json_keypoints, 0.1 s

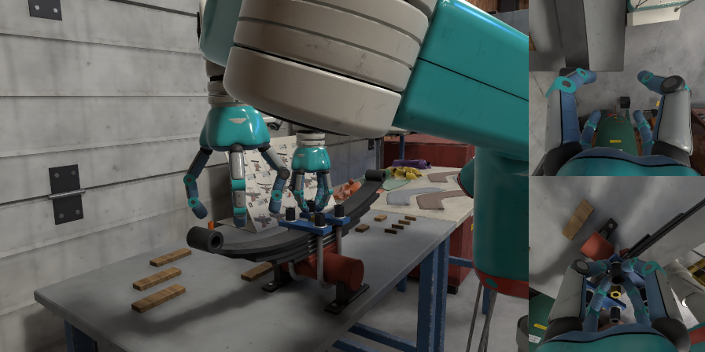R 450 9 168, 0 1 -100, -99 12 0, 24, tips 0 -20 123, 18 0 123, 0 18 123, -19 0 124. L 375 367 255, -1 -1 -100, -78 -63 1, 77, tips 0 45 123, 45 0 123, 0 -45 123, -45 0 123. Base. Camera 77 765 381, 54 -83 -17, -84 -54 -3
{"right": {"points": [450.6, 7.4, 288.0, 472.4, 6.4, 168.0, 428.3, 11.7, 168.1], "thumb": [0.0, -19.6, 122.6], "index": [18.2, 0.0, 122.8], "middle": [0.0, 18.3, 123.0], "ring": [-18.7, 0.0, 123.7]}, "left": {"points": [375.9, 367.9, 375.1, 337.4, 336.9, 255.5, 412.9, 397.4, 254.7], "thumb": [0.0, 45.0, 122.8], "index": [44.7, 0.0, 123.2], "middle": [0.0, -45.2, 123.2], "ring": [-45.3, 0.0, 123.2]}, "base": [0.0, 0.0, 0.000]}

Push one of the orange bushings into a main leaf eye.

{"right": {"points": [450.6, 7.5, 287.7, 475.2, 6.0, 167.6, 425.4, 12.0, 167.8], "thumb": [0.0, -21.7, 122.6], "index": [21.2, 0.0, 122.8], "middle": [0.0, 22.1, 123.0], "ring": [-21.7, 0.0, 122.7]}, "left": {"points": [375.8, 367.9, 375.1, 337.5, 337.0, 255.5, 412.8, 397.4, 254.7], "thumb": [0.0, 45.4, 122.8], "index": [44.5, 0.0, 123.2], "middle": [0.0, -45.0, 123.2], "ring": [-45.0, 0.0, 123.2]}}
